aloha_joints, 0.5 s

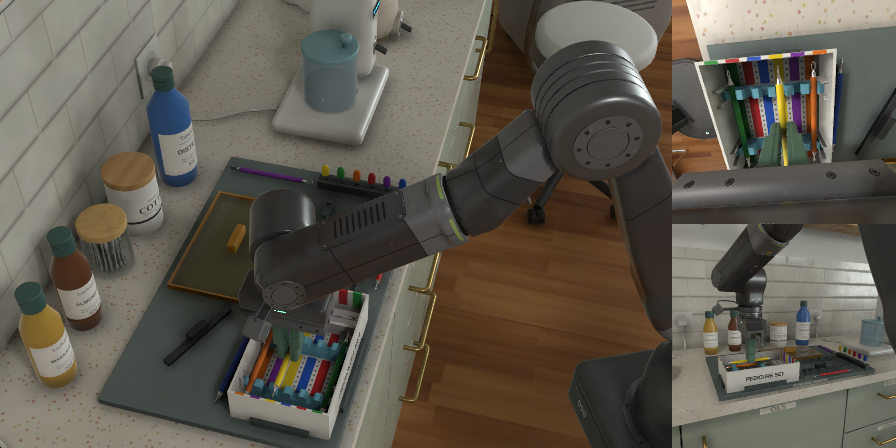R joints 8 40 77 0 63 -71, 586 -141 71, 0 -1 -100, 89 -45 0, 7. Torso joints 441. Base. Camera 664 570 1007, -14 -70 -70, -98 19 0
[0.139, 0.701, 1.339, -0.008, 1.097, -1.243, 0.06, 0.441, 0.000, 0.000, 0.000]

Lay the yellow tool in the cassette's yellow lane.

[0.137, 0.736, 1.371, -0.013, 1.024, -1.237, 0.20, 0.441, 0.000, 0.000, 0.000]
